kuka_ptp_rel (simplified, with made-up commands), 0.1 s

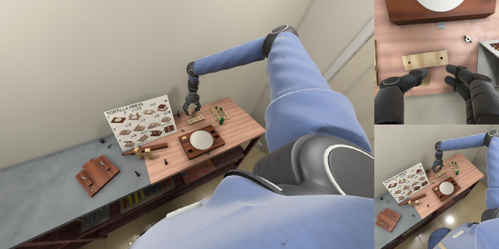R joints 100 52 -125 93 -63 7 53, 768 -456 985, -2 4 -100, 23 97 3, 40, tips 0 -32 176, 15 30 178, -15 31 178. Torso joints 889. Base. Head -30 49. Camera 125 -47 1702, 57 -32 -76, -50 -87 0

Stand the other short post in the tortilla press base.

PTP_REL {A1 -0.27, A2 -0.73, A3 -0.20, A4 -2.63, A5 -0.01, A6 0.71, A7 -2.73}
GRIP(40.3)
